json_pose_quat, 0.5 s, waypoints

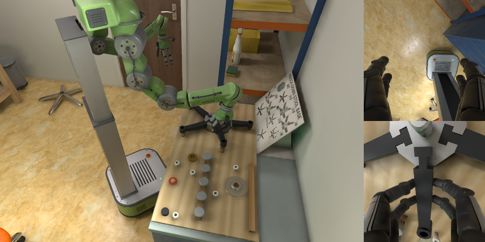R 413 -419 74, -15 5 -99, 92 -36 -16, 25, tips 18 -20 145, 18 21 146, -18 20 146, -18 -19 145. L 427 275 163, 0 0 -100, 0 -100 0, 126, tips 18 74 147, 18 -74 147, -18 -74 147, -18 74 147. Base. Camera -169 -1098 991, 33 64 -70, 88 -48 -2
{"right": {"position": [0.413, -0.419, 0.074], "rotation": [0.063, -0.824, -0.562, 0.047], "gripper": 0.025, "thumb": [0.018, -0.020, 0.145], "index": [0.018, 0.021, 0.146], "middle": [-0.018, 0.020, 0.146], "ring": [-0.018, -0.019, 0.145]}, "left": {"position": [0.427, 0.275, 0.163], "rotation": [0.000, -1.000, 0.000, 0.001], "gripper": 0.126, "thumb": [0.018, 0.074, 0.147], "index": [0.018, -0.074, 0.147], "middle": [-0.018, -0.074, 0.147], "ring": [-0.018, 0.074, 0.147]}, "base": [0.000, 0.000, 0.000]}

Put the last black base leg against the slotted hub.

{"right": {"position": [0.412, -0.419, 0.061], "rotation": [0.061, -0.829, -0.554, 0.045], "gripper": 0.010, "thumb": [0.019, 0.007, 0.132], "index": [0.019, -0.023, 0.117], "middle": [-0.018, -0.020, 0.121], "ring": [-0.017, 0.020, 0.123]}, "left": {"position": [0.427, 0.275, 0.164]}}
